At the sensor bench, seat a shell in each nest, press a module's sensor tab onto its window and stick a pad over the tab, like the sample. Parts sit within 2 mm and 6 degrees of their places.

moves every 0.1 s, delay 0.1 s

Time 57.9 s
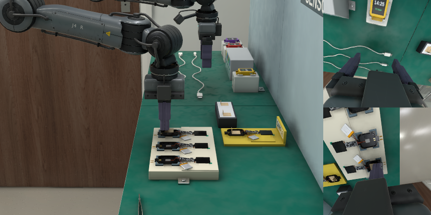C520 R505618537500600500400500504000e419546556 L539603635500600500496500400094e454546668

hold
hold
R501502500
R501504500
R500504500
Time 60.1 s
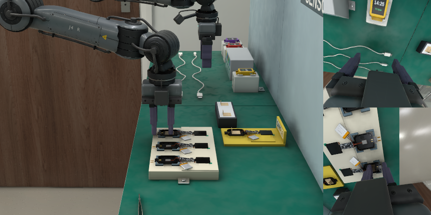C520 R504621537500600500400500504030e418546557 L539603635500600500496500400094e454546668

hold
hold
R499494501
R500485502500500500484
R505479506
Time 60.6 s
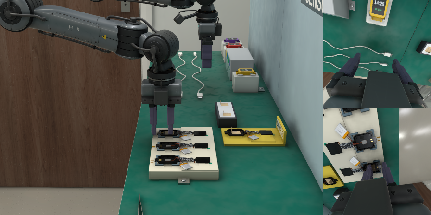C520 R504619538500600500400500504030e417546556 L539604635500600500496500400094e454546668

R511478512
R522484523
R530493533
R533498538
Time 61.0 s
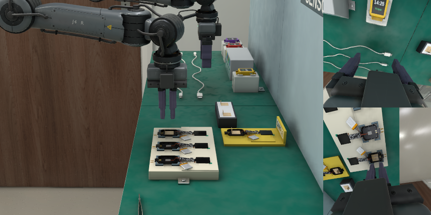C520 R511612545500600500400500504014e423547551 L539604635500600500496500400094e454546668

R532500538
R532500537
R533500538
R533499538
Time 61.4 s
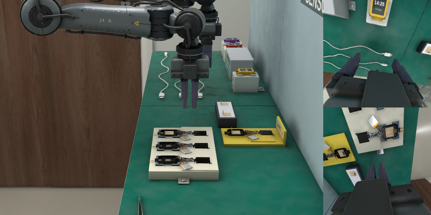C520 R527612564500600500400500504014e439548553 L539603635500600500496500400094e454546668

R532500538
R532501537
R530502535
R523506527
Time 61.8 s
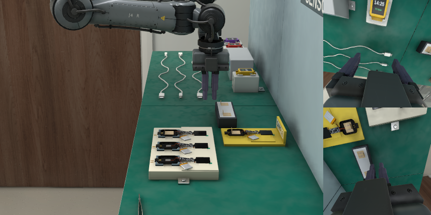C520 R540612578500600500400500504014e456544560 L539603635500600500496500400094e454546668

R514510517
R506509508
R502506502
hold
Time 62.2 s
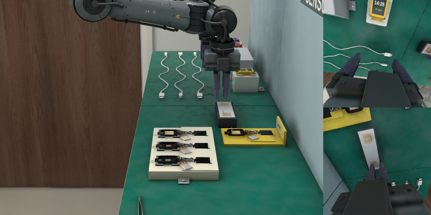C520 R546616585500600500400500504014e461542564 L539603635500600500496500400094e454546668

hold
hold
R499503500
R499506500
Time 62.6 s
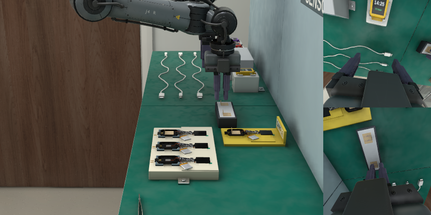C520 R546617585500600500400500504014e461542564 L539603635500600500496500400094e454546668

R500506500
R501505500
hold
hold
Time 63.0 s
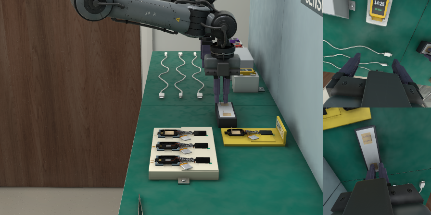C520 R546619585500600500400500504014e461542565 L539603635500600500496500400094e454546668

R500500500500500500486
hold
hold
hold
hold
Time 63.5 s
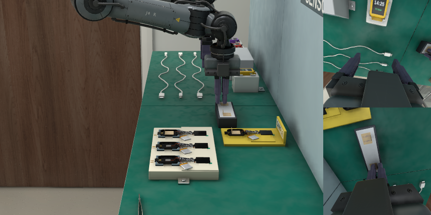C520 R546619585500600500400500504000e461542565 L539603635500600500496500400094e454546668

hold
hold
hold
R500493500
R498487497
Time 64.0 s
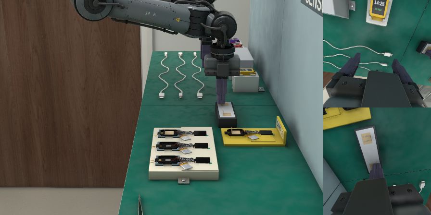C520 R546617585500600500400500504000e461542565 L539603635500600500496500400094e454546668

R491487485
R483491471
R475495460
R472498454
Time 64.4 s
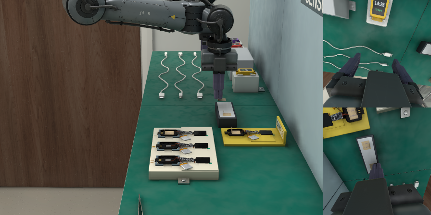C520 R540613576500600500400500504000e451546558 L539603635500600500496500400094e454546668

R471500451
R470500451
R470500452
R471500451
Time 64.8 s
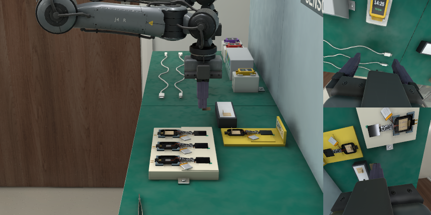C520 R525613552500600500400500504000e436548552 L539603635500600500496500400094e454546668

R471500451
R471501452
R471502452
R473504454
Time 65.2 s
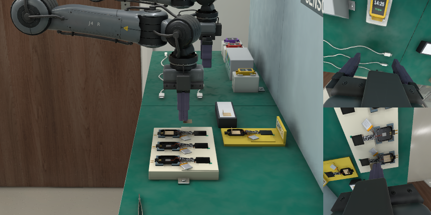C520 R513613533500600500400500504000e425547554 L539603635500600500496500400094e454546668

R478508463
R485511475
R493510488
R498508497
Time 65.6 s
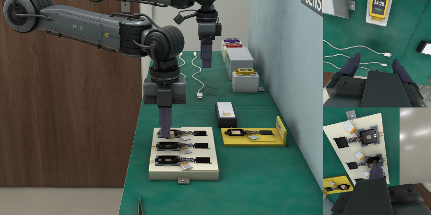C520 R505617519500600500400500504000e424547557 L539604635500600500496500400094e454546668

R500506500
R500503500
hold
hold
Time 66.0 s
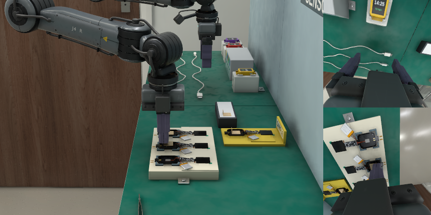C520 R505618518500600500400500504000e424547557 L539603635500600500496500400094e454546668

R500502500
R500504500
R500504501
R500503501500501500530
